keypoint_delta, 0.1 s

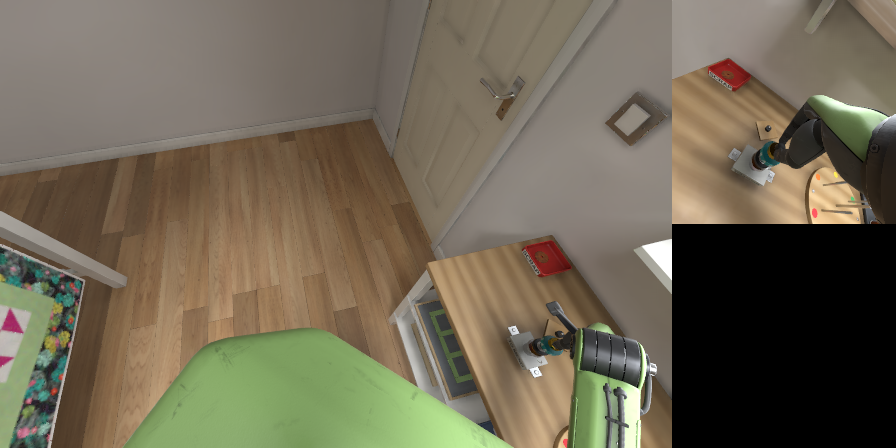R 495 641 82, 0 100 0, 96 0 27, 2, tips 15 34 124, 16 59 126, 7 44 67, -10 41 60. Base. Camera 789, 0 86 51, 100 0 0

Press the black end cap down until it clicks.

R500502500505499501496499498t500506498i501494498m500500500r500500500 B500500500
